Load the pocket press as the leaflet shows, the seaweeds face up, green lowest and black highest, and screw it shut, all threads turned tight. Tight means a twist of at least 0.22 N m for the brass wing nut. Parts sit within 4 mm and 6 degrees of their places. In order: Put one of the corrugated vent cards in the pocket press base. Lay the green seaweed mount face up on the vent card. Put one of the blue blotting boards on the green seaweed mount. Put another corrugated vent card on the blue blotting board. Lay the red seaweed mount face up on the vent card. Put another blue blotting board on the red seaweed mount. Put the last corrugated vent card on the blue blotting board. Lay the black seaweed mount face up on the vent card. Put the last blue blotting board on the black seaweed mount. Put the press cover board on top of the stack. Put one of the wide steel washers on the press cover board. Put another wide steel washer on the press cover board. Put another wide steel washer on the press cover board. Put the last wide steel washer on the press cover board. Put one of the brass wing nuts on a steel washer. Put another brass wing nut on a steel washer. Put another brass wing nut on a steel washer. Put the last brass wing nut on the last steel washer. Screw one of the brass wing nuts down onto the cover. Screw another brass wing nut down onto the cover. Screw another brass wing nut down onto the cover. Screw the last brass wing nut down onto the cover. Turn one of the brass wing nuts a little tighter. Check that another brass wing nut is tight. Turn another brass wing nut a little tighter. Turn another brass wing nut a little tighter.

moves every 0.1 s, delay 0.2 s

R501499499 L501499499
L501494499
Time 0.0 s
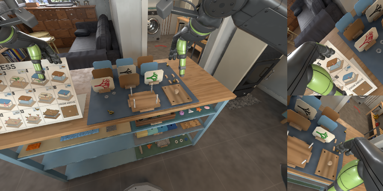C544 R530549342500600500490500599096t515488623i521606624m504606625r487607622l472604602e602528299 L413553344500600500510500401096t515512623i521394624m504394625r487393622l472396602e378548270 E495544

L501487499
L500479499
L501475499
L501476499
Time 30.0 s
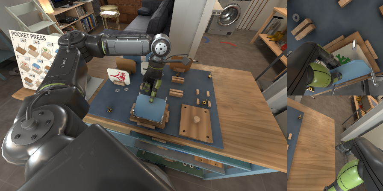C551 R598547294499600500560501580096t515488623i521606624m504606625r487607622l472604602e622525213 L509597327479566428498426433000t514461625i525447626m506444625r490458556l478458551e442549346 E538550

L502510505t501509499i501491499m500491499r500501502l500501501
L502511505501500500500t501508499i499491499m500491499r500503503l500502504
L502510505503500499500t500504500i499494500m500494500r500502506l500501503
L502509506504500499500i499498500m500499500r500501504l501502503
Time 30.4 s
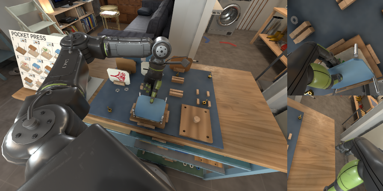C551 R598546294499600500560500580096t515488623i521606624m504606625r487607622l472604602e622525213 L510601330479566428498426433009t514465625i525443626m506439625r490458556l478459552e443550346 E538550

L501507507505500498500t500499500i500501500r500500503l501501504
L502504507506500498500m500501500r500500502l501501504
L502502506507499498500r500500502l500499503
L502501506507500498500r500500502l500500502
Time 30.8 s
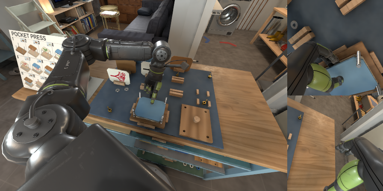C551 R598546294499600500560501580096t515488623i521606624m504606625r487607622l472604602e622525214 L511606333480571432496430429017t515469625i524439625m506436624r490460562l479461557e443552347 E538550

L501501505506500498500i500497501r500500502
Li500499500m500502500r500500502
Lm500503500
hold
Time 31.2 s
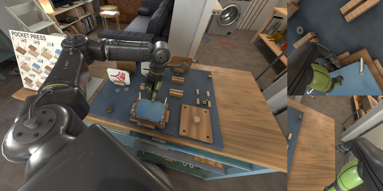C551 R598547294499600500560501580096t515488623i521606624m504606625r487607622l472604602e622525213 L512607336482576438495436423018t515469624i524438625m506435625r490460564l479461559e442552346 E538550

hold
L499487499504501499500t500502500i500498500m500499500e499490499
L499474498508502498500
L499462497511502496500
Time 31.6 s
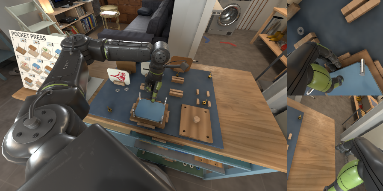C551 R598546294499600500560501580096t515488623i521606624m504606625r487607622l472604602e622525214 L512607336483577438495437423017t515469624i524438625m506437625r490460566l479461560e442552346 E538550

L499455498513503495500m500499500
L496451504515504494500
L491453511516504494500
L483468524514503495500
